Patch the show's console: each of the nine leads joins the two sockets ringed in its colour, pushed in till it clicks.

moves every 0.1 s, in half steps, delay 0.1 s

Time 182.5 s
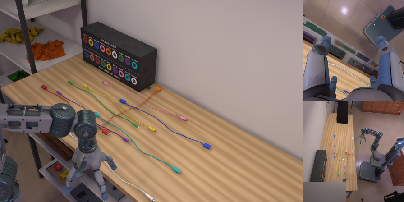C538 R462722424500600500440500580160t500407658i593500658m500593658r407500658e393641410

hold
E490508
E465526
E437547
E420560
E426556
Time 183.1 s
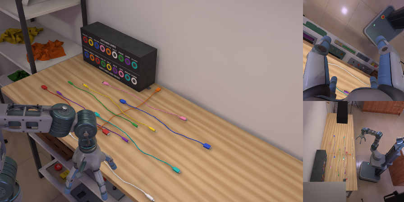C538 R462722424500600500440500580160t500407658i593500658m500593658r407500658e393641410

E451537
hold
hold
hold
hold
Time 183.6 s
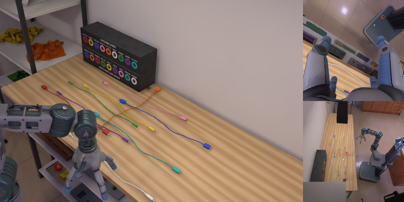C538 R462722424500600500440500580160t500407658i593500658m500593658r407500658e393641410

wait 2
R500496500t500507500i493500500m500493500r507500500
R500492500t500512500i488500500m500488500r512500500
Rt500511500i489500500m500489500r511500500
Rt500511499i490500499m500490499r510500499
Rt500511500i489500500m500489500r511500500
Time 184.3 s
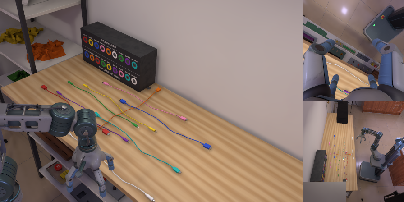C538 R462721424500600500440500580146t500418658i583500658m500583658r417500658e393641410

Rt500511500i489500500m500489500r511500500
Rt500512500i489500500m500489500r511500500
R500496500t500511500i489500500m500489500r511500500
R500484500t500511500i489500500m500489500r511500500e500486500
R500470500t500512500i489500500m500489500r511500500e500468500
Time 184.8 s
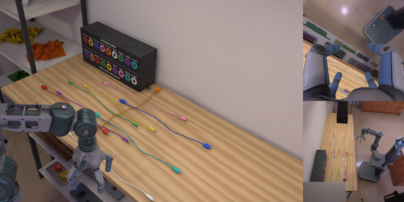C538 R462721424500600500440500580108t500438658i565500658m500565658r435500658e393641410

R500460500t500512500i489500500m500489500r511500500e500458500
R500462500t500512500i488500500m500488500r512500500e500458500
R500470500t500512500i488500500m500488500r512500500e500468500
Rt500512500i488500500m500488500r512500500
Rt500513500i487500500m500487500r513500500
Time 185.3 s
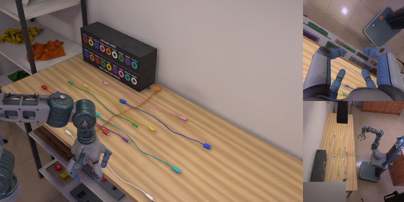C538 R462712424500600500440500580072t500457658i548500658m500548658r452500658e393632410

Rt500513500i487500500m500487500r513500500
Rt500513500i487500500m500487500r513500500
Rt500512500i487500500m500487500r513500500
Rt500506499i487500499m500487499r513500499
R499500502t500503498i495500498m500495498r505500498
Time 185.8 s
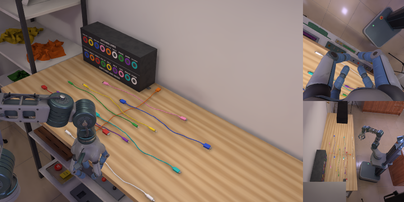C538 R462712424500600500440500580033t500477658i529500658m500529658r471500658e393632410

R501502511501502498500t500514494i481500491m500481491r519500491
R505506531499508496500t500501500i497500499m500497499r503500499
R507510557498514493500t500510495i482500491m500482491r518500491e508500515
R507516582497520491500t500494503i506500504m500506504r494500504e512500521
R502518604499526485500t500502499i497500499m500497499r503500499e512500529
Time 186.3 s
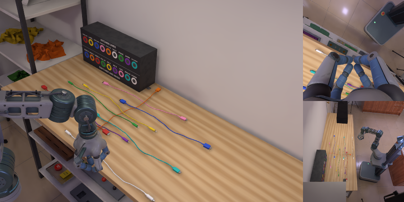C538 R463714433504600499446503584007t500486653i512500652m500512652r488500652e394632412

R496520625500530481500t500494503i508500505m500508505r492500505e509500537
R486520642504532476500t500503499i496500499m500496499r504500499e507502544
R474520651509534473500t500510495i484500492m500484492r516500492e502502551
R457516659514534471500t500499501i501500501m500501501r499500501e495502553
R442510660521534469500t500493504i509500505m500509505r491500505e490502556
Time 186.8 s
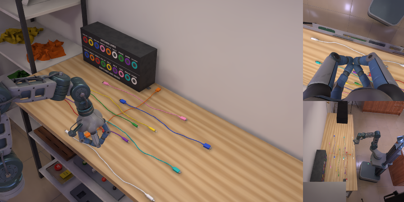C538 R461719469523597498474508596004t500488653i510500652m500511653r490500653e396632422

R428504658529530467500e482502555
R416498650535526469500m500505502e477502553
R403494637540522473500e473504550
R399486623545518479500i501500500r499500500e469504543
R399482606545512485500e469502536
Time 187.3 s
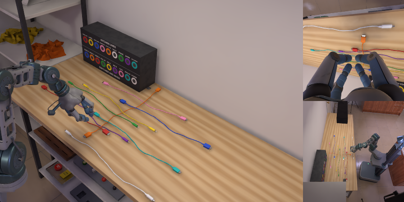C538 R441719509550585516498483599021t500480658i520500658m500520657r480500658e392633438

R405482587541508490500e471502531
R415482567536504493500e474502523
R432484549528502497500
R452488531520500498500
R476494515511500499500
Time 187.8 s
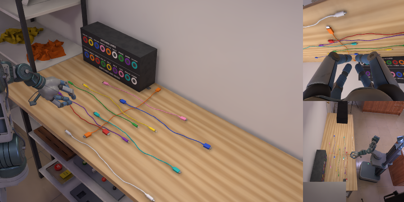C538 R419714530558572538501453588021t500480658i520500658m500520657r480500658e384634445

hold
hold
hold
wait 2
B501500502
B505500511
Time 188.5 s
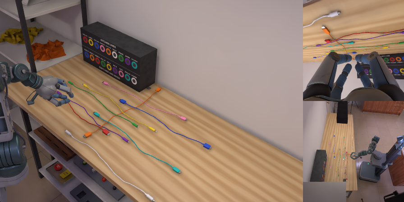C538 R417713531558571540501450587021t500480658i520500658m500520657r480500658e384634446

B512500526
R499500502 B520501542
R499500504 B526501555
R497500503 B530502563
B532502568
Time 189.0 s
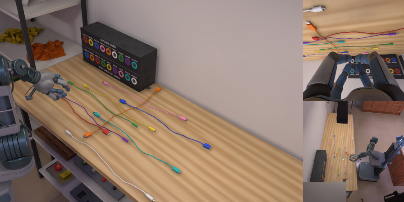C538 R409713544553571547491450586021t500480658i520500658m500520657r480500658e385634456

B533502571
B533502569
B532502566
B528502558
B523501547
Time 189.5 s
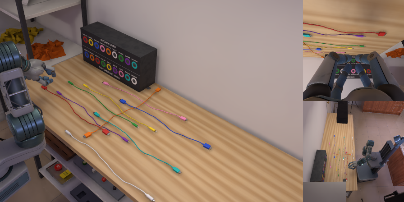C538 R384713571539571559469450581021t500480658i520500658m500520657r480500658e384634480

B517501533
B510501519
R503500500 B506500504
R503498497 B512500486
B527500467
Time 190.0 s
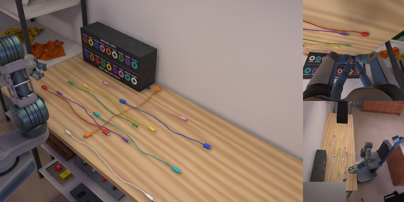C538 R372713581532571563460450577021t500480658i520500658m500520657r480500658e382634491

R507504504 B542499451
B551498441
B552497440
B547498446
B536498459
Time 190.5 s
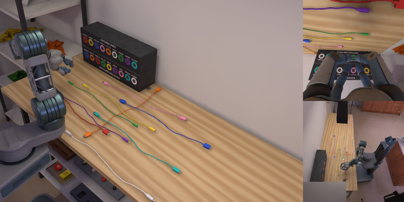C538 R408713596543571556474450583021t500480658i520500658m500520657r480500658e402634505

B521499476
hold
R494496499
R496498500
hold
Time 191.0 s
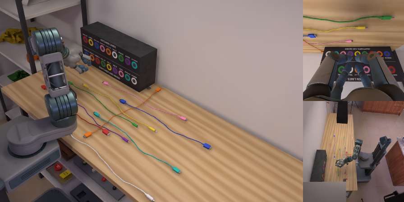C538 R425713600547571553480450584021t500480658i520500658m500520657r480500658e412633510

hold
hold
hold
hold
R505502503500494500500t500499500m500501500
